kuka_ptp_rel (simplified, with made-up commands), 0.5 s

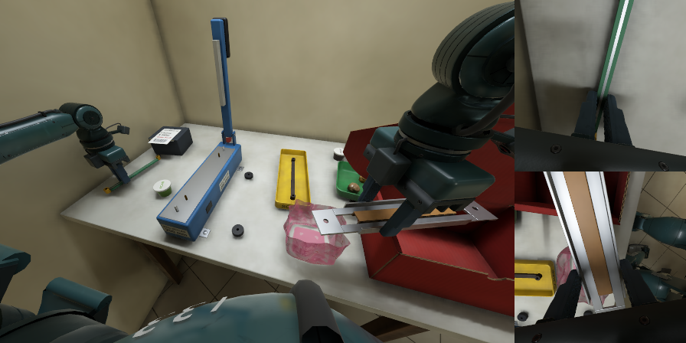R joints 124 41 -96 123 -60 90 -29, 320 -122 180, 0 0 -100, -94 -34 0, 49. L joints 91 83 -92 85 90 -89 -10, 404 548 25, 0 0 -100, -19 -98 0, 11. Torso joints 247. Base. Head 14 40. Camera 112 21 405, 74 19 -65, 25 -97 0

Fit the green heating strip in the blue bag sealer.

R: GRIP(39.9)
L: PTP_REL {A1 1.31, A2 0.18, A3 2.91, A4 9.74, A5 0.21, A6 -4.14, A7 11.36}
L: GRIP(0.0)
